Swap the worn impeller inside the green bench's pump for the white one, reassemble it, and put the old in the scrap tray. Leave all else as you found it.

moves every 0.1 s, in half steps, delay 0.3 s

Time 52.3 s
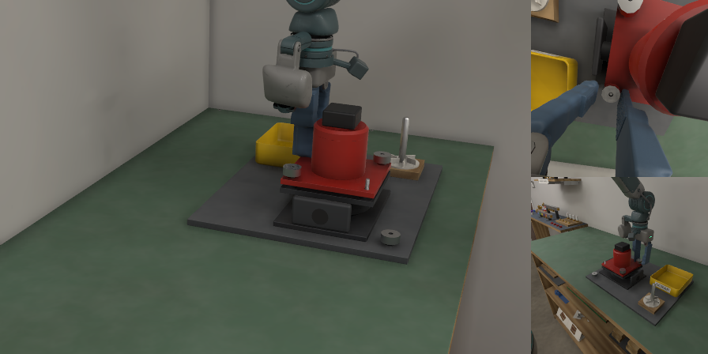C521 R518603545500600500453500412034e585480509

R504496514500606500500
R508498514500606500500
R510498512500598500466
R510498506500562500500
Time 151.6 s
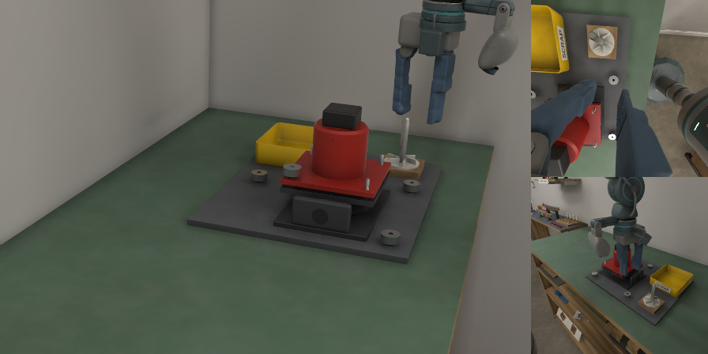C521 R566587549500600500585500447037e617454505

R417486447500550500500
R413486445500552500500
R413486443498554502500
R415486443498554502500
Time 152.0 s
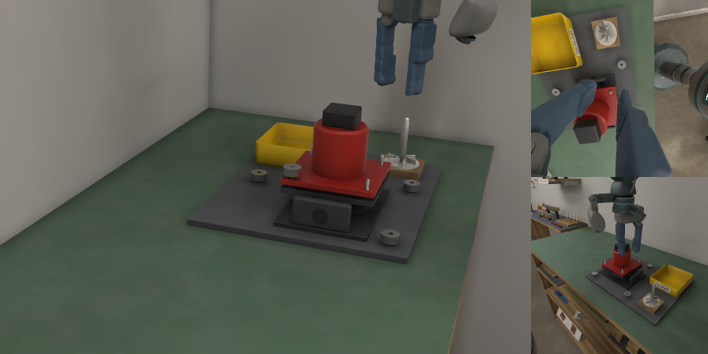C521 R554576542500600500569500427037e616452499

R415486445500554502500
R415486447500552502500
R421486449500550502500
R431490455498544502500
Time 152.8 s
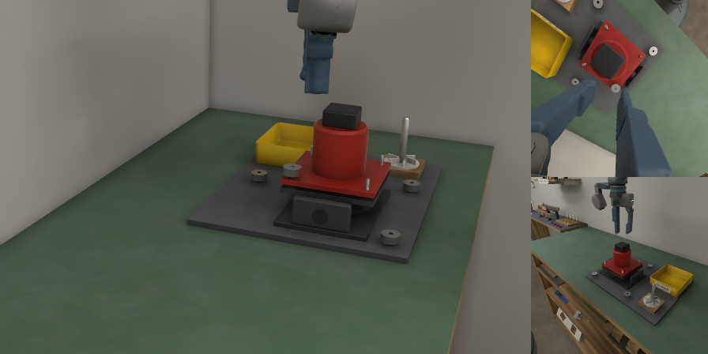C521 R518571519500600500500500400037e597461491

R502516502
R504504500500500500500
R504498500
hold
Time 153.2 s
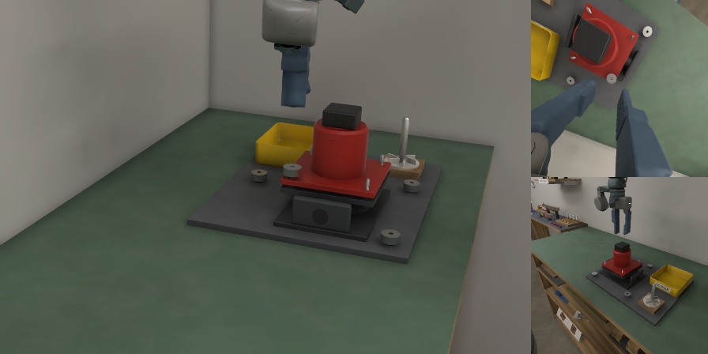C521 R511576516500600500487500401037e592465491

hold
hold
hold
R506496502
hold
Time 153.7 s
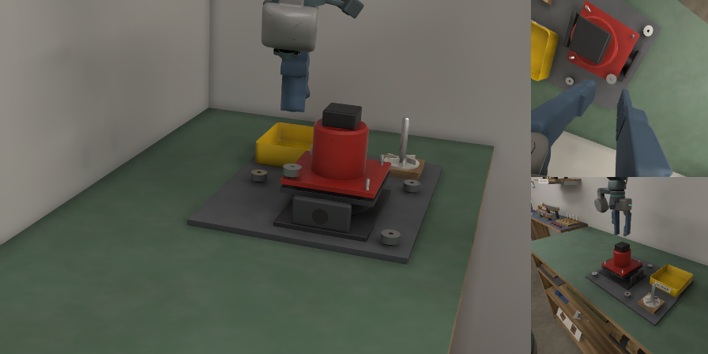C521 R512577516500600500487500401037e591466491

hold
R502498500
hold
R502508502
R502526504
R500552504
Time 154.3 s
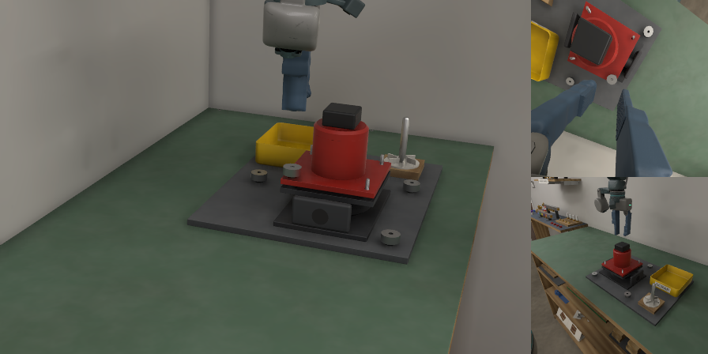C521 R512577516500600500487500401037e592465491

R500572502
R502580500
R504576500
R504562500
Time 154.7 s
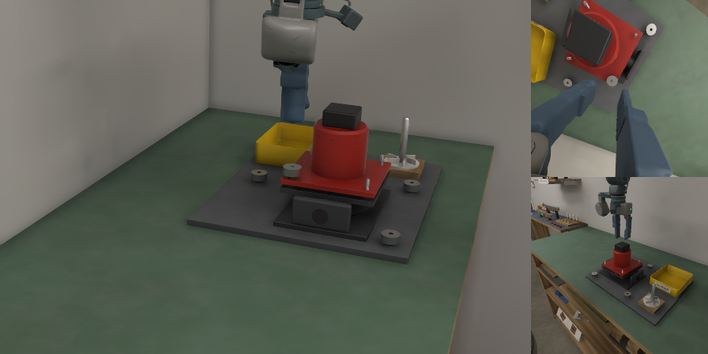C521 R511583517500600500487500401037e589468492

R502546500
R502526500
hold
hold
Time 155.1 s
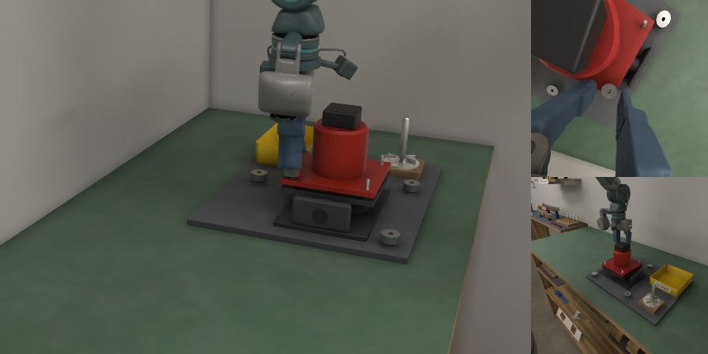C521 R511599517501600500487500401037e583475494

hold
R506498506500502500463
R508498512500494502500
R512498510500456502500
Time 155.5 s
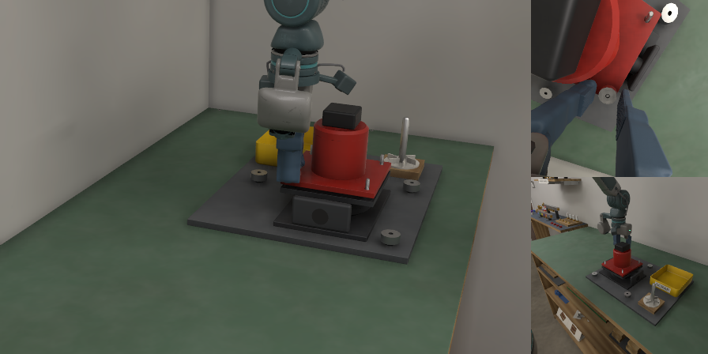C521 R511603516500600500487500401037e581477494

R514498504500418500500
R514498502500398500500
R514496504500394500500
R512496506502394500500
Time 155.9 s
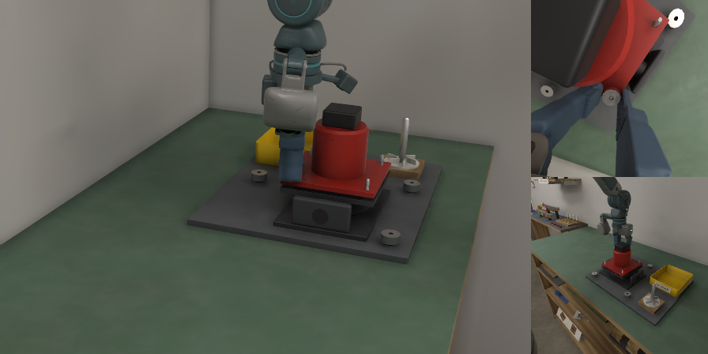C521 R512603518499600500499500400025e582476495

R512496506502402500510
R510496504502438500500
R508496498502484500500
R502498492502534500500
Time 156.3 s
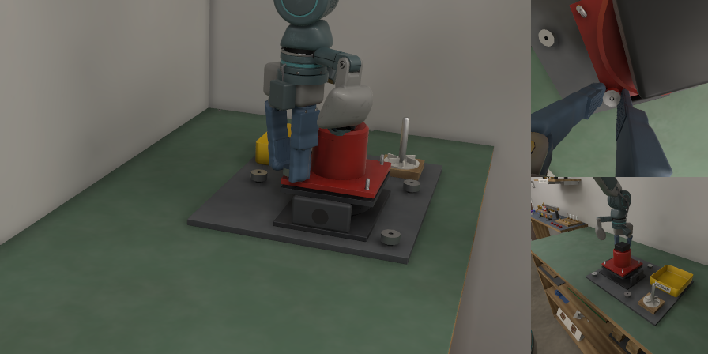C521 R515603519500600499569499428024e583476496

R496498490500570500500
R490498492500586500500
R488496494500588500500
R486498498500588502500
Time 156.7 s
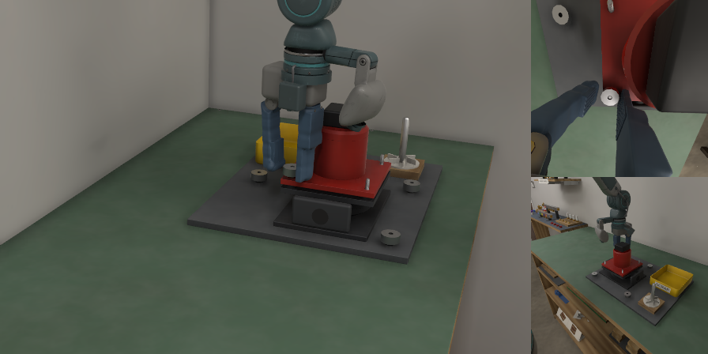C521 R516603518500600500580500440034e583475495

R486496500500588502500
R488496504500588500500
R490498506500582500500
R494498504500552500500
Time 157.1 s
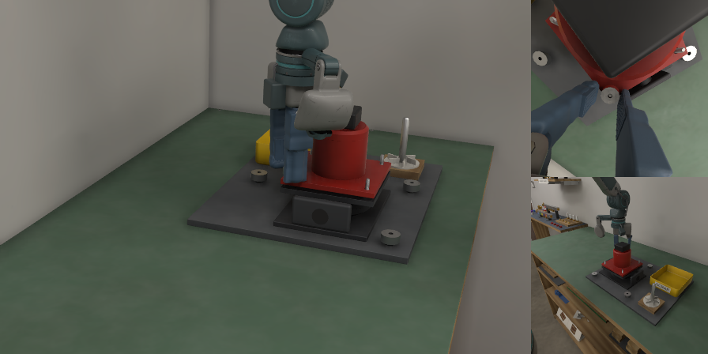C521 R513603517500600500528500404034e582476495

hold
R502496500500502502500
hold
hold
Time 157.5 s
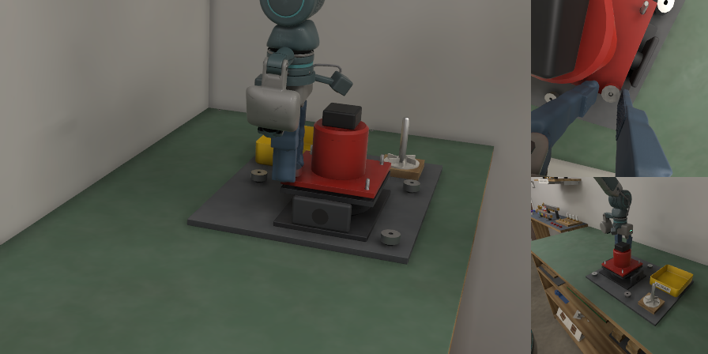C521 R510603518500600500474500403034e581478495

R504498504500500500466
R506498506500492500500
R508498502500456500500
R512496496500418500500
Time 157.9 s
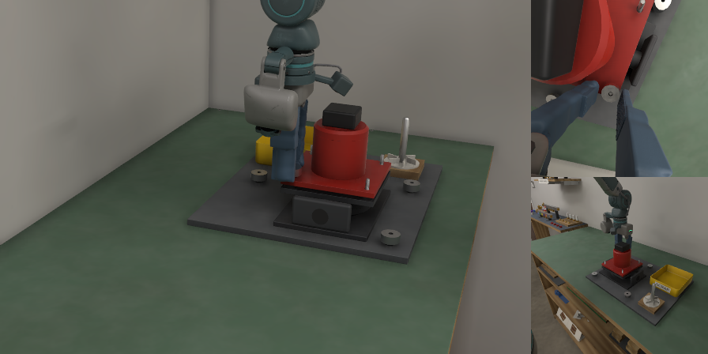C521 R510603518500600500473500404034e581478495

R514496496500398500500
R516496498500394500500
R516496500502392500500
R516496502502394500500
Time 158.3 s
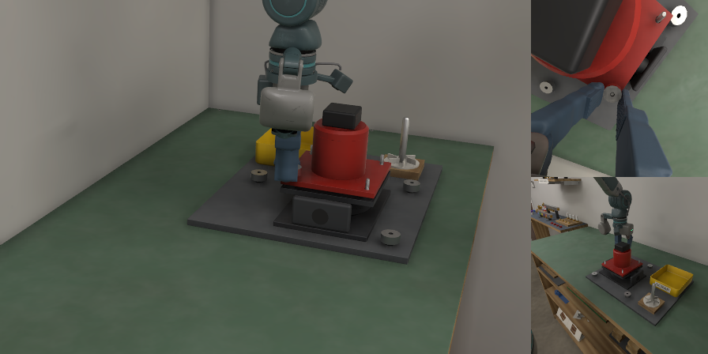C521 R511603518500600499503499400025e581477495

R514496506502394502500
R514496506502400502510
R512496504502438502509
R508496500502484500500
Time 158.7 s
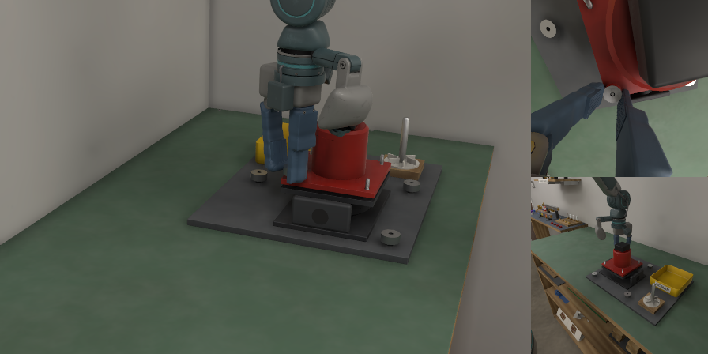C521 R514603517500600499573499432025e583476495

R502496496500540500500
R494498492500584500500
R490498494500604500500
R488498496500606500500
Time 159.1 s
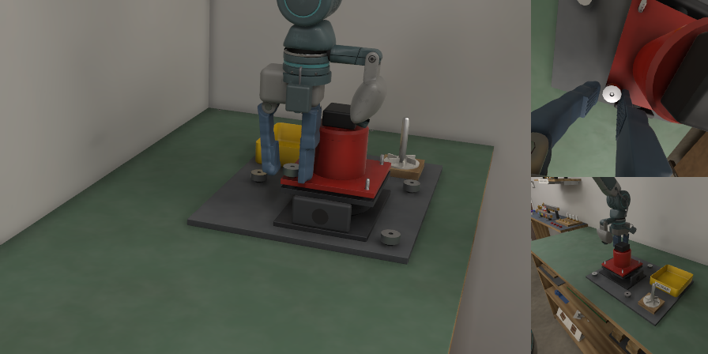C521 R516603518500600500596500472034e584475495

R486496500500606500500
R486496502500606500500
R488498504500606500500
R492498506500598500466
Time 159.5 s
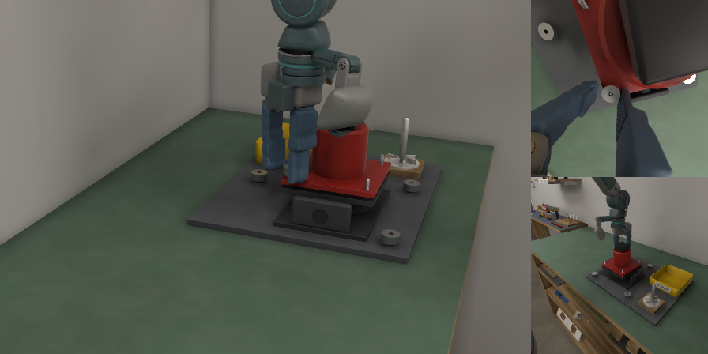C521 R513603517500600500556499417034e582476495

R496498508500562502500
R502496508500516502500
R508496500500460500500
R512496496502416500500
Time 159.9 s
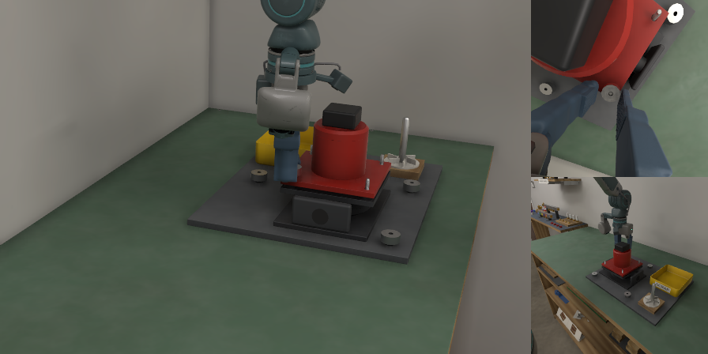C521 R510603518501600500483500401034e581478495

R514496496502396502500
R516496498502394500500
R516496500502394500500
R516496502502394500500
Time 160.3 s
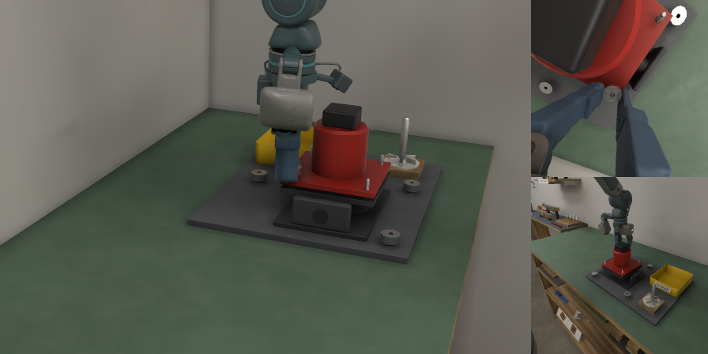C521 R511603518500600499504499400025e581478495

R514496506502394500500
R514496506502402500510
R512496504502438502509
R508496500502484502500
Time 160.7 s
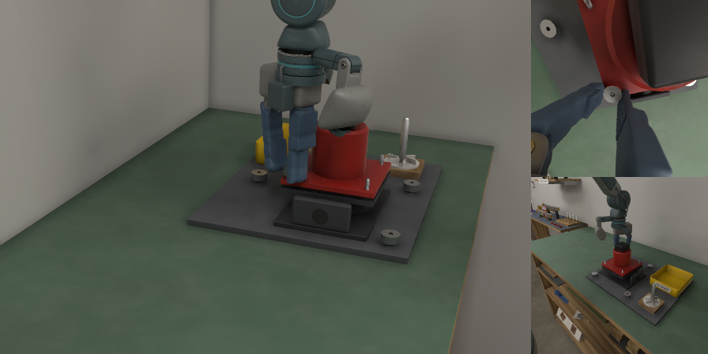C521 R514603517500600499573500432025e583476495

R502496496500540500500
R494496492500584500500
R488498494500604500500
R488498496500606500500
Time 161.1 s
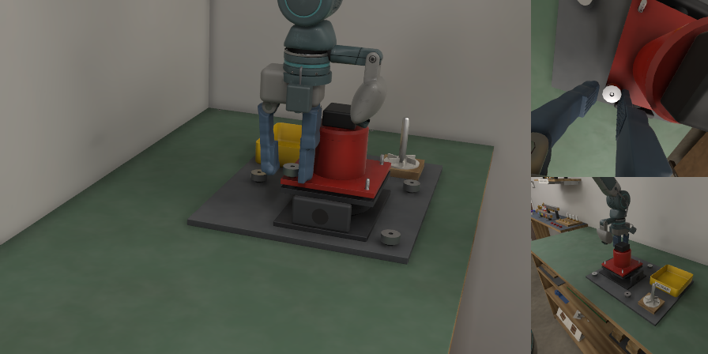C521 R516603518500600500596500471034e584475495

R488498498500606500500
R488496502500606500500
R488498506500606500500
R490498508500598500465
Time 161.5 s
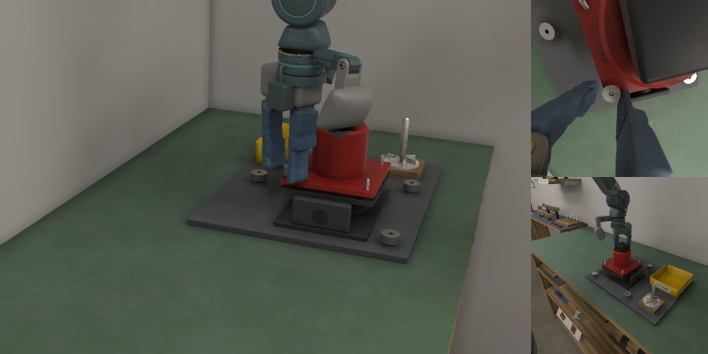C521 R513603517500600500556500417034e582476494

R496498508500562500500
R502496506500516502500
R508496500500460502500
R512496496500416502500
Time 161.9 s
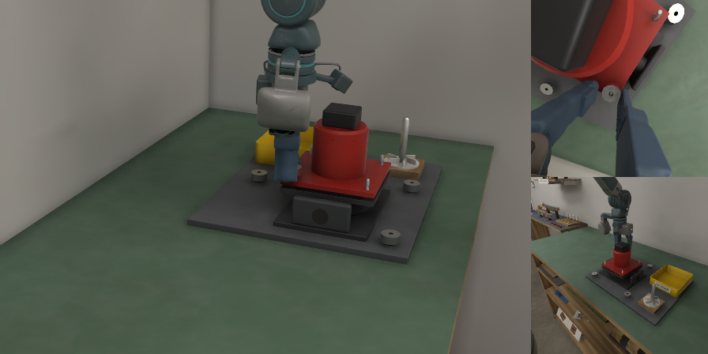C521 R510603518500600500483500401034e581478495

R516496496500396500500
R516496498500394500500
R516496500502394500500
R516496502502394500500
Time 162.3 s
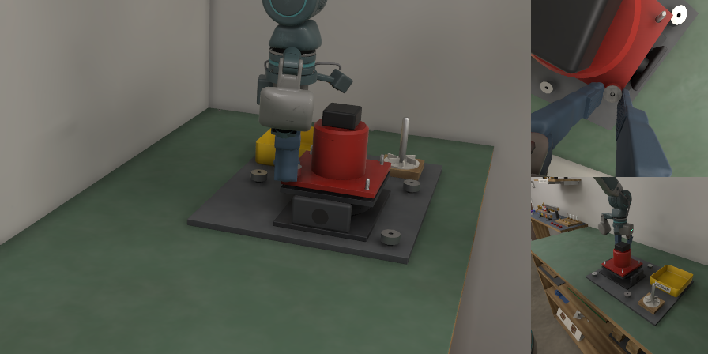C521 R511603518500600500503500400025e581477495

R516496506502394500500
R514496506502402500510
R512496504502438500508
R508496502502484500500
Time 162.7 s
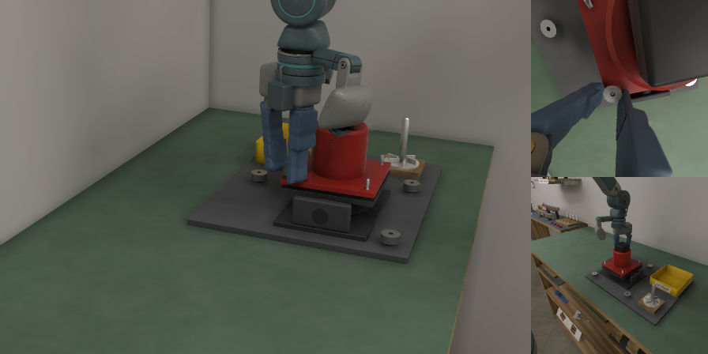C521 R514603517500600499573500432025e583476495

R502498498500540500500
R494498492500584500500
R490498492500602500500
R488496496500606500500
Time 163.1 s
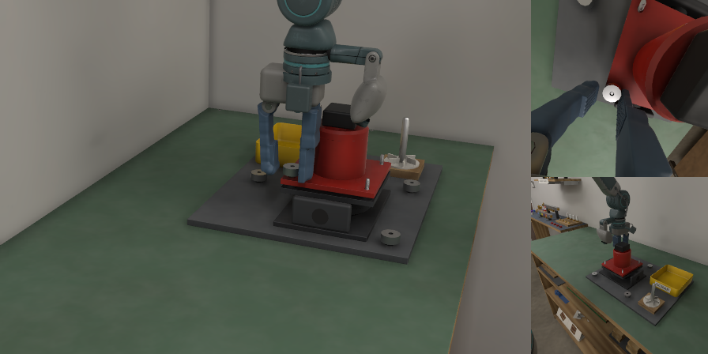C521 R516603518500600500596500471033e584475495

R488496500500606500500
R486496502500606500500
R488498504500606500500
R490498506500598502466
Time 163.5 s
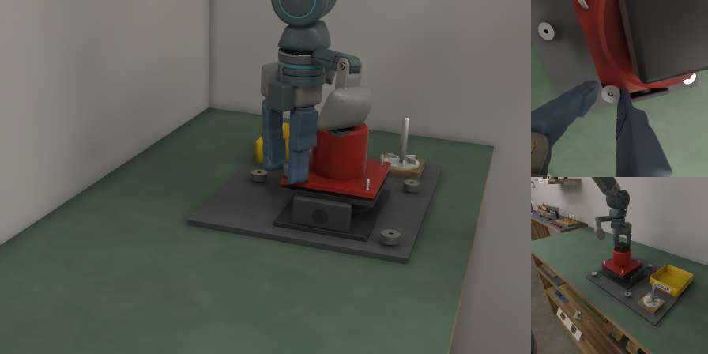C521 R513603517500600500556500417033e582476494

R496498508500562502500
R502496508500516500500
R508496500500460500500
R512496496500416502500
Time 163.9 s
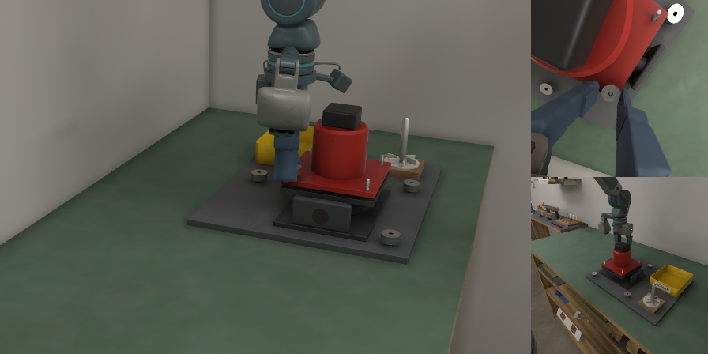C521 R510603518500600500483500401033e581478495

R516496494500396502500
R518496496502394500500
R518496500502394500500
R518496502502394500500
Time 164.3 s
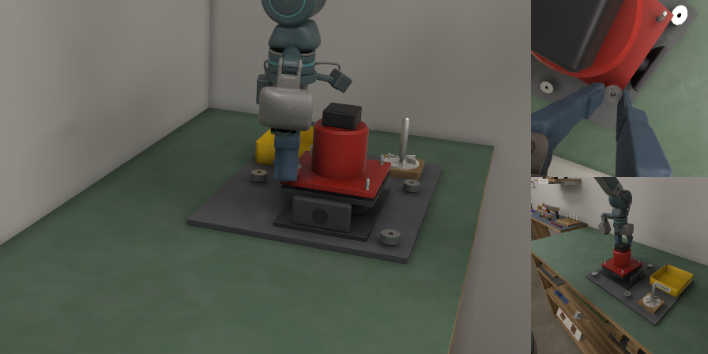C521 R511603518500600499503499400024e581477495

R516496504502394500500
R516496506502400500500
R510496506502438500500
R506496504502478500500
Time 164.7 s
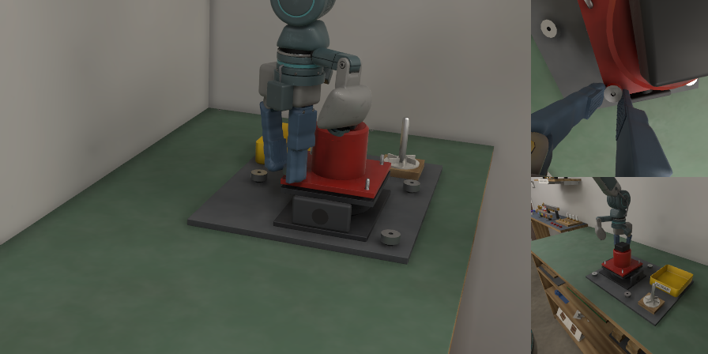C521 R513603517500600499573500432024e583476495

hold
hold
R506496500500500502510
R508496500500506502500
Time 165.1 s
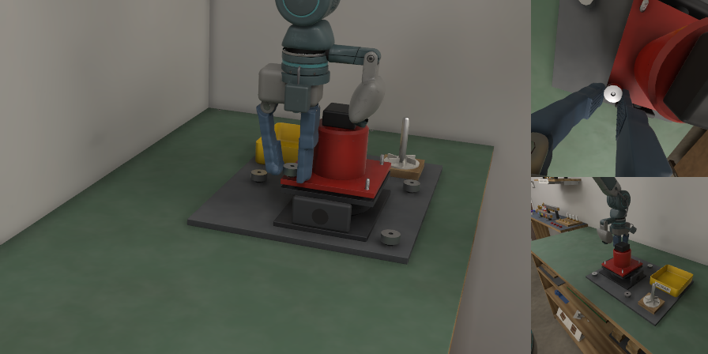C521 R515603518500600499596500473024e583475495

R504496496500544500500
R496496492502584500500
R488498492502602500500
R486498496500606500500
R486498500498606500500
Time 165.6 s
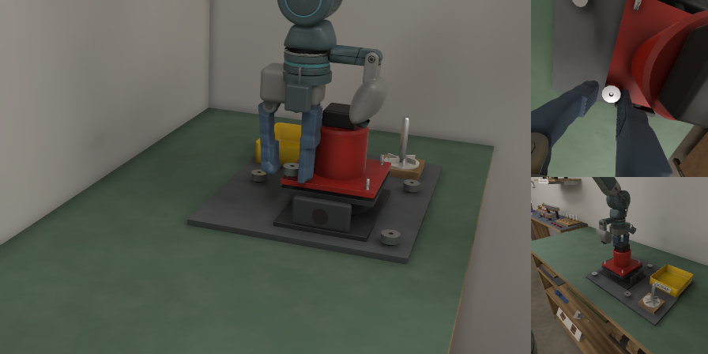C521 R516603518500600499592500461034e584475495

R486496502500606500500
R488496504500606500500
R492498506500600502466
R498498510500562502500
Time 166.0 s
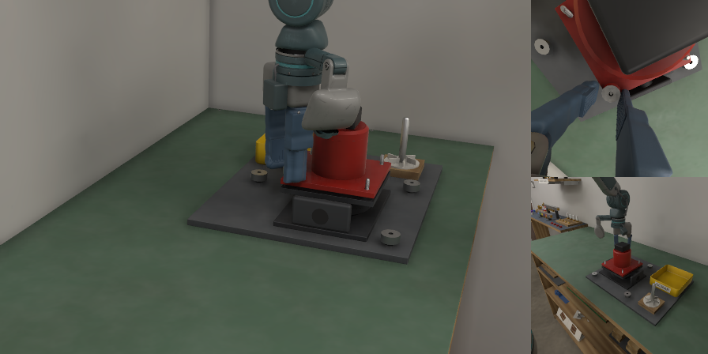C521 R512603517500600500539500408034e582476494

R502496508500516500500
R506496500500460500500
R510496494500416502500
R514496494500396502500
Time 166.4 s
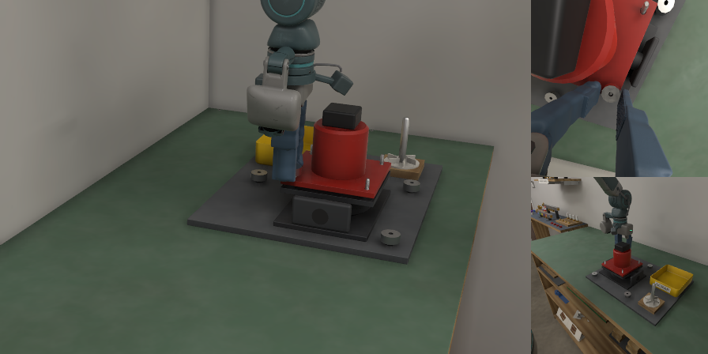C521 R510603518500600500474500403025e581478495

R514496496500394500500
R516496498502394500500
R516496502502394500500
R516496504502394500500
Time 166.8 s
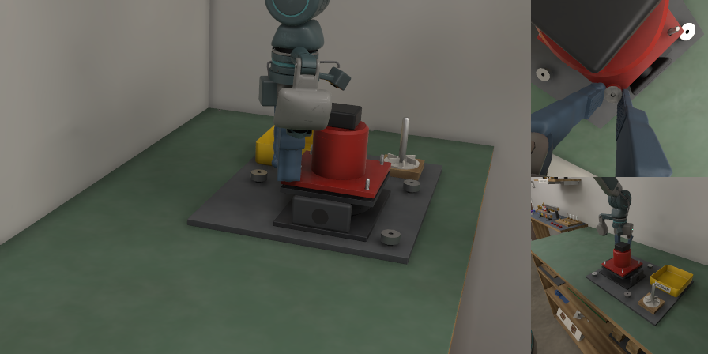C521 R511603518500600499523499403024e582477495

R514496504502400502510
R512496502502438502500
R510496500502484500500
R504496494500540500500
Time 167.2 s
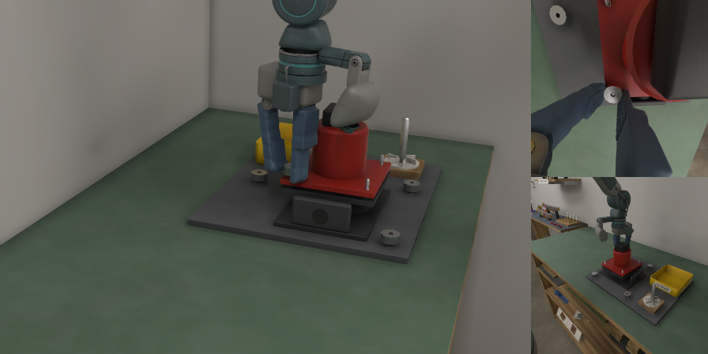C521 R514603518500600499585499447024e583476495

R494496492500584500500
R488498494500604500500
R486498496500606500500
R488498500500606500500
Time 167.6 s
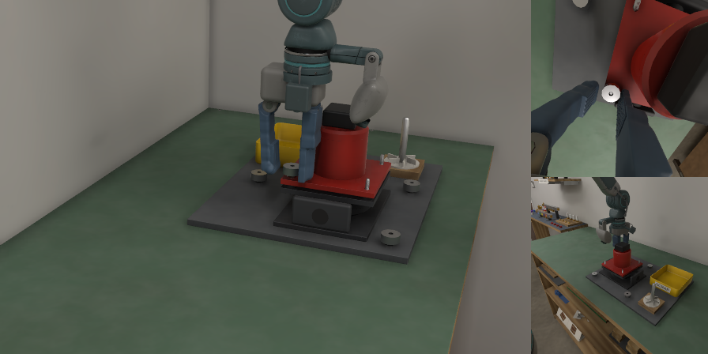C521 R516603518500600500592500461034e584475495

R488496502500606500500
R488496506500606500500
R490498508500598500466
R496498508500562502500
